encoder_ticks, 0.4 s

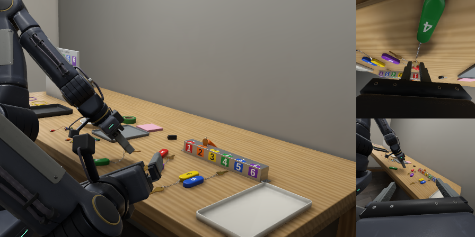R joints 8 33 2 101 64 81 21, 450 -47 151, -8 99 -7, 90 10 43, 110. L joints -23 -16 -36 146 -95 34 -85, 328 366 46, 54 34 -77, -59 80 -6, 20. Torso joints 373. Camera 626 -637 405, -15 96 -24, 98 17 6
2141,2427,2068,3198,2778,2965,2291,110,1791,1860,1644,3704,963,2432,1082,20,373

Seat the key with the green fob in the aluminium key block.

2141,2428,2068,3197,2779,2965,2291,110,1785,1630,1940,3699,1313,2736,1159,0,373
